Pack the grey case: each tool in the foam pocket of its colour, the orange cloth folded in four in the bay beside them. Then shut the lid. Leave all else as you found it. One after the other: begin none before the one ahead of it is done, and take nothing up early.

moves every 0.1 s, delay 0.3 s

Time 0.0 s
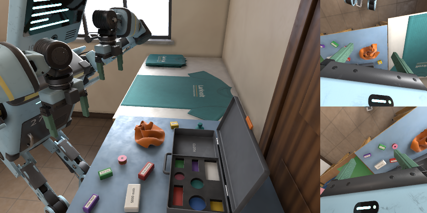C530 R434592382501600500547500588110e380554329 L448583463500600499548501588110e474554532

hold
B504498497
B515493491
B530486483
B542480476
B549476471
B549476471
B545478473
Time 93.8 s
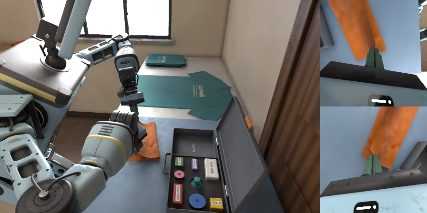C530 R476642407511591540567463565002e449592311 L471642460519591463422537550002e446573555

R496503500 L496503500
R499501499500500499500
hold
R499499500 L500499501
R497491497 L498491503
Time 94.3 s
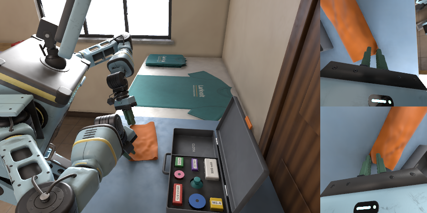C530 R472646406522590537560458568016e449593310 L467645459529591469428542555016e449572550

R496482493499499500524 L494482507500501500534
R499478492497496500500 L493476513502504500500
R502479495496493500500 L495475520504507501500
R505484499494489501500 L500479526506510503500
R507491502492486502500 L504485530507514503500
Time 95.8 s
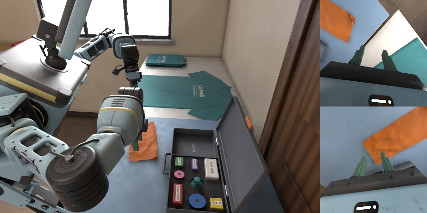C530 R480632407504599514515486598040e460582323 L469624494507599487465515593050e427568569

R508497503494490500500 L504492522507510503500
R505498502496493500500 L503494515505507502500
L501497507
R501500500499499500500
R500500500
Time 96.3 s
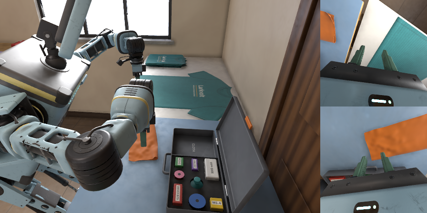C530 R485630408500600501492499600040e466579332 L471618509500600499488501599050e424570571

hold
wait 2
R499511498501500500500
R499522497
R499532496502499501500
R499535498
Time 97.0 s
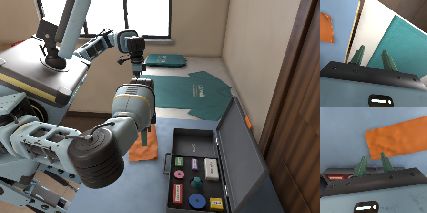C530 R486629408500600500490500599040e467579334 L472618510500600500490500599050e424569571

R499531499e500513498
R499523499
R500516500
R500512500500500499492
R500507501
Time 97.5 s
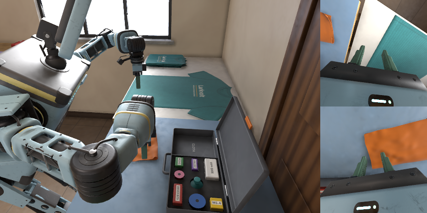C530 R485645407499600502489498599040e466587331 L472618510500600500490500599050e424570571

R500504500500500500491
R500504500
R500504500499501501490
hold
R500504500499500500494
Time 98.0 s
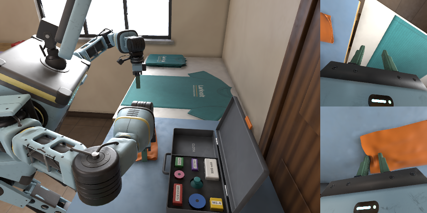C530 R485650407500600503488497599024e467589331 L471618510500600500490500599050e424570571

hold
R500504500500500500495
R499504500500500501495
R499504501
hold
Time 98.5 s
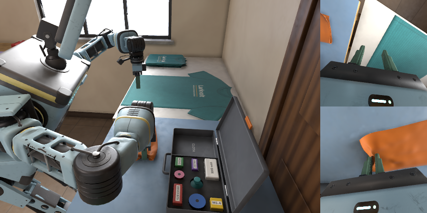C530 R485650408500600503489497599010e467589332 L471618510500600500490500599050e424570571

R499501502499500500500
R499492502499500500490
R500480503499500500500
R500464507499500500500
R499453511498500500500e505473514
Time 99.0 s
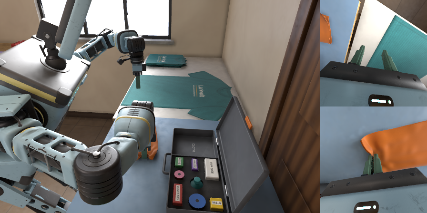C530 R485650408500600502489498599003e467589332 L471618510500600500490500599050e424570571

R498450518e506470520
R497452524e507473525
R497453526e506473528
R497452526e504473528
R497450525500504499500e501471526
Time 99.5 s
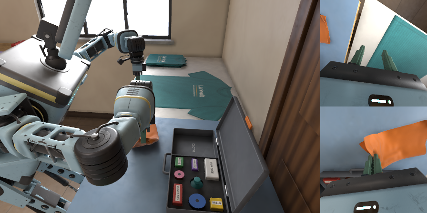C530 R485630413500600500489500599003e469579338 L472618510500600500490500599050e424569571

R497451522501509499500e498471524
R499450520501513499500
R502451517501514499500
R506462511501516499500
R510475506502518499500
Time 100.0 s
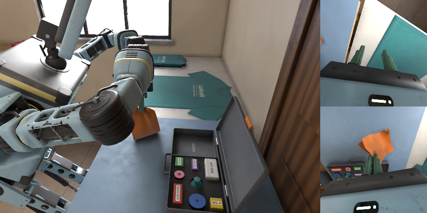C530 R483604427501600501496499600003e470563352 L472618510500600500490500599050e424570571

R510487501502519498500
R508494500502518498500
R507496499502518498500
R507497499501519498500e496493498
R507498499501519498500e496493498
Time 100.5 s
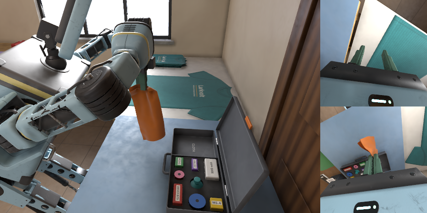C530 R486586432503600503527496596003e468554359 L472618510500600500490500599050e424570571

R507498499502518499500e496494497
R508498498502518499500
R508498497502518498500
R509498497502519498500
R509499497501519499500
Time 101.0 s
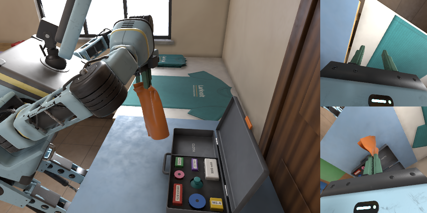C530 R490584432508600504558492581003e466551358 L472618510500600500490500599050e424570571

R510499497501518499500
R510499497502518498500
R510500497502519498500
R509500496502519498500
R509499497501518498500
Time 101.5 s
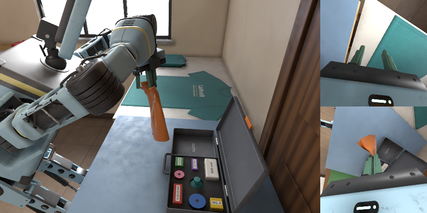C530 R495583430512599504582488556003e465549357 L472618510500600500490500599050e424570571

R510499497501518499500
R510500497502518499500e497495501
R510500496502519498500
R509499496501519498500
R509499497501518498500
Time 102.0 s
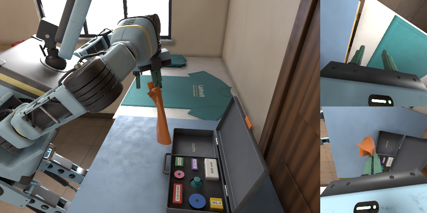C530 R500583428516599502596484524003e464548357 L471618510500600500490500599050e424570571

R509500497502517498500
R509500497502516499500
R507499497501513499500
R504500498500509499500
R502500499500505500500
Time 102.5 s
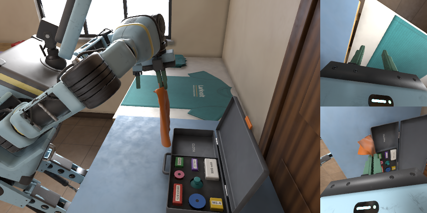C530 R505583426520598500597480490003e463546358 L472618510500600500490500599050e424570571

hold
hold
hold
hold
hold
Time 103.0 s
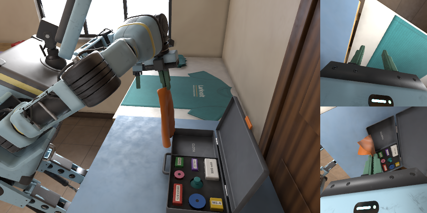C530 R507582425520598498595480476003e463545359 L472618510500600500490500599050e424570571

hold
hold
R502508505
R507516510
R517522511500500498500
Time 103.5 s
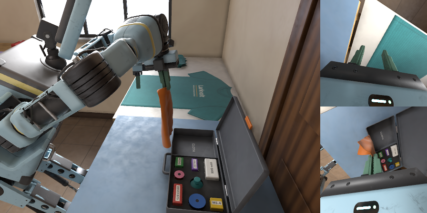C530 R507582425520598498595480476003e463545359 L472618510500600500490500599050e424570571

R527523508500500496500
R534521503500499495500
R538517499500498494500e507510509
R540516497499498493500e506509509
R539516496499497493500
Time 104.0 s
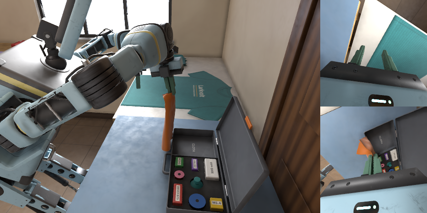C530 R514591429523597497594477476003e466549363 L472618510500600500490500599050e424570571

R539518495498496493500
R538520495498495493500
R536522495498495493500
R534523496498495494500
R531527496498496494500
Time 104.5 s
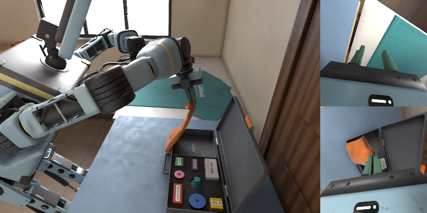C530 R535600427533594496592466482003e470556368 L472618510500600500490500599050e424570571

R527530496498498494500
R515533497499499498500
R502532499501500502500
R492526500501500505500
R488517501501500506500
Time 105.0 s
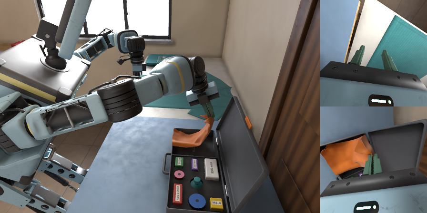C530 R553614424543590495589456490003e475566372 L472618510500600500490500599050e424570571

R492508501
R497503500
hold
hold
hold
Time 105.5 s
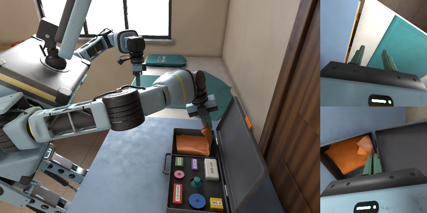C530 R551626424538593497592462490003e476572371 L472618510500600500490500599050e424570571

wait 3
R498500500500500501500
R490503500500500503500
R479507499500500507500
R468510498501500510500e499496488
R461513498501500513500
R461518500501499515500
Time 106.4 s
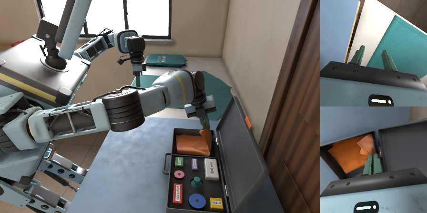C530 R547627424534594497593465490003e476572371 L472618510500600500490500599050e424570571

R466522502501499515500
R474523502501500513500
R480521501501500510500
R486519501501500508500
R490516501501500506519
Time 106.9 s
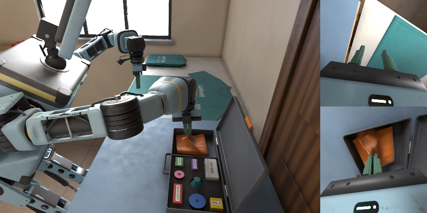C530 R530635424513599499599486490003e476573365 L471618510500600500490500599050e424570571

R494510501
R498503501500500501500
R500500500
R500499500
R500491500
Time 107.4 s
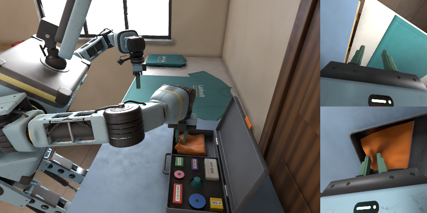C530 R523644425500600500599500490022e477579364 L472618510500600500490500599050e424570571

R501482500
R504471499
R508465499
R512464499
R515467499
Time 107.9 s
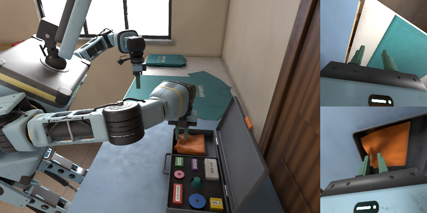C530 R523639425500600500599500490022e477577364 L472618510500600500490500599050e424569571

R514475499
R510483500
R505492499
hold
hold
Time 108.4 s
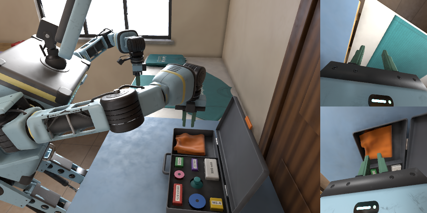C530 R530622424500600500599500489022e476571369 L472618510500600500490500599050e424569571

R500500500
R500499500500500500540
R501498497499497499540
R502495494497493498540
R504492490496489496540
R505489488495485495528
R505489486494484495500
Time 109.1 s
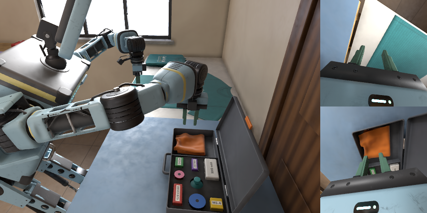C530 R530621424501600500600499491037e476570370 L472618510500600500490500599050e424569571

R505488486494484495500
R505487486494484495500e496488493
R505488486494483495500e495488491
R506488486494483494500
R506488486494484494500
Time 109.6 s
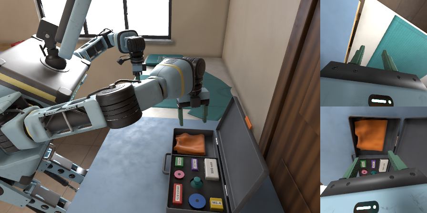C530 R533615417510599491598492518079e474566367 L472618510500600500490500599050e424570571

R505487487494484495500
R505488487494483495500
R506487487494483495500
R506487487494484495500
R505488487494484495500
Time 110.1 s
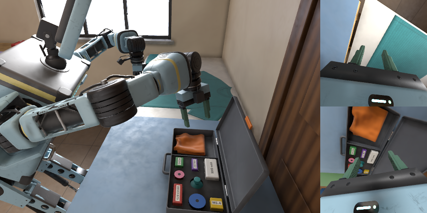C530 R535608410523596485587487548079e471561361 L472618510500600500490500599050e424570571

R505488487494484494500
R506487488494484494500
R506487488494484495500
R507488489494483495500
R508489489494483495500
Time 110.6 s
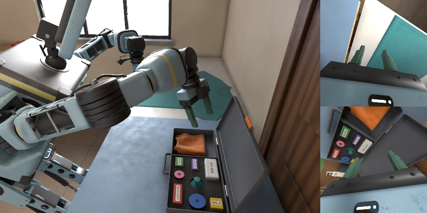C530 R538601403538591483566486574079e468557353 L472618510500600500490500599050e424570571

R508489490494484495500
R509490491494484494500e493496488
R510491492494483494500
R511491492494484495500
R517489490495487496500
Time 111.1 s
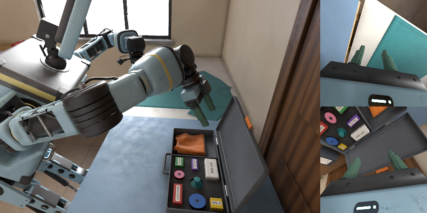C530 R542595396551585487538492592079e465556345 L472618510500600500490500599050e424570571

R524488488496490497500
R534489489498494498500
R541492491
R536496494
R526498497
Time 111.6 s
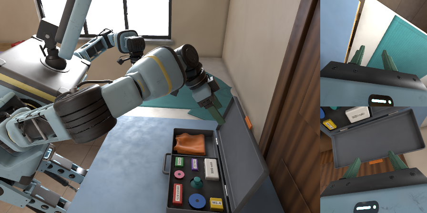C530 R550589391560579493512500599079e463556342 L471618510500600500490500599050e424570571

R513499499
hold
hold
R505504499
R510509499
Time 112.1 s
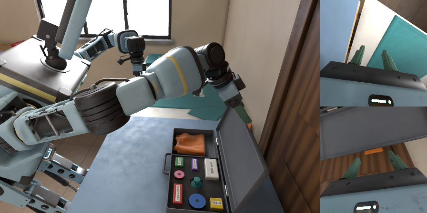C530 R566587388561579493511500599079e469559352 L472618510500600500490500599050e424570571

R512513499
R512513498
R511512498
R509509499
R505506499
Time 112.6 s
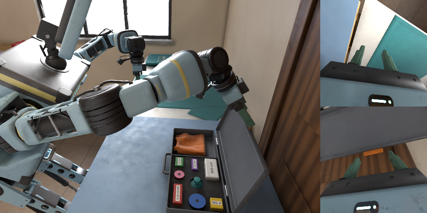C530 R569590387561579493511500599079e470562354 L472618510500600500490500599050e424570571

hold
R500500500
R500500500501500500478
hold
R500500500500500500500
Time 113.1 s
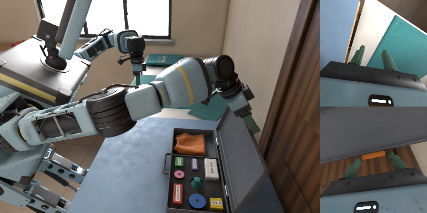C530 R573594386561579493511500599079e472564356 L472618510500600500490500599050e424570571

hold
hold
hold
R489497501500500499500
R477494502499500498500
R464494503499500498500
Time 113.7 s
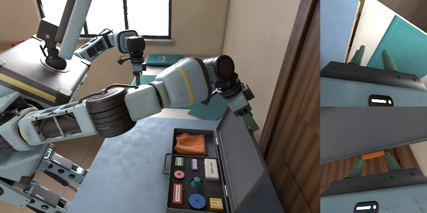C530 R573594387561579494511500599060e472564356 L472618510500600500490500599050e424570571

R457496503500500498500e481486465
R453500503500500497500e479487465
R452505503500501497500
R452510503500501498500
R453516502500501498500
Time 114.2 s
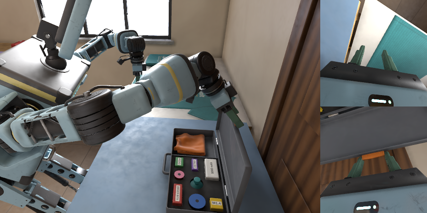C530 R559592388564576493510500599060e466560343 L472618510500600500490500599050e424570571

R455521502500500497500e490511477
R458526502500500497500e494517480
R462530502500501497500e497516486
R465534502500501498500e498512490
R469539502500500498500e500512493
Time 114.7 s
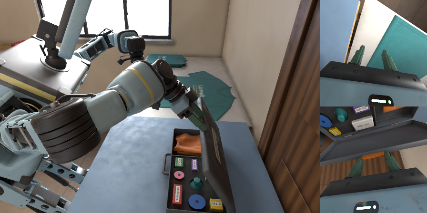C530 R536597391569572492510501599060e457559329 L472618510500600500490500599050e424570571

R474542501500500497500
R480543501501500497500
R485541501501500498500
R491535501501500499500
R495526501500500499500
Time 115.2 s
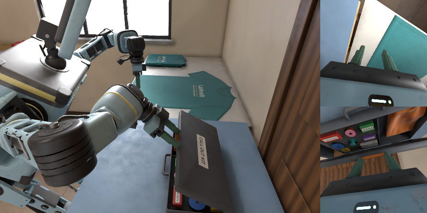C530 R515617393574567492511501599060e457567324 L471618510500600500490500599050e424570571

R498520500500500499500
R498517500500500499514
R499510500
hold
hold
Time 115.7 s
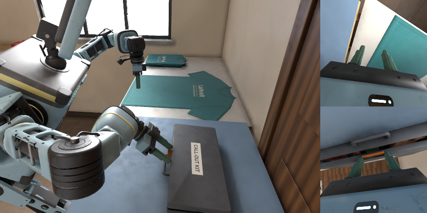C530 R510633393576565491511500599060e460576325 L471618510500600500490500599050e424570571

R500502500
R496497500
R489491501
R483480502501500504500e494484496
R478473502501499509500e490477496
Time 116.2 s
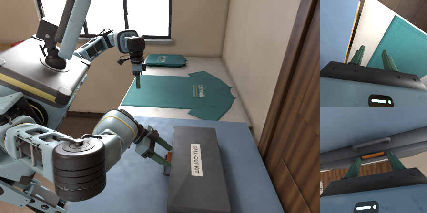C530 R509636393576564491511500599074e461577325 L471618510500600500490500599050e424570571

R477470502501500511500
R479471502501500512500
R484476501501500510500
R489483501500500507500
R495492500
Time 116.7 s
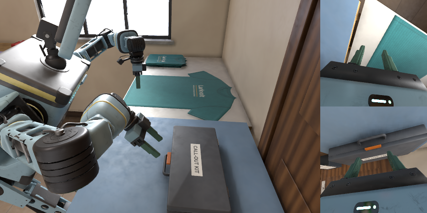C530 R499624394568573493511500599074e457569323 L471618510500600500490500599050e424569571

R499497500500500501500
R500500500
hold
hold
hold
